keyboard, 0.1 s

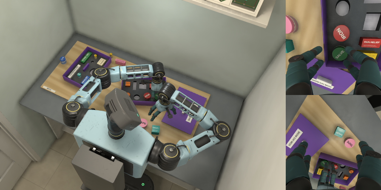R 151 1356 698, 0 100 0, -95 0 -33, 112, tips 19 -66 131, 19 66 131, -19 66 131, -19 -66 131. L 126 1456 875, 0 100 -10, 3 10 99, 50, tips 19 33 131, 19 -33 131, -19 -33 131, -19 33 131. Base. Camera 1555, 3 86 51, 100 -3 0

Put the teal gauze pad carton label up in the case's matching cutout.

L> a2 f1 s1 z6
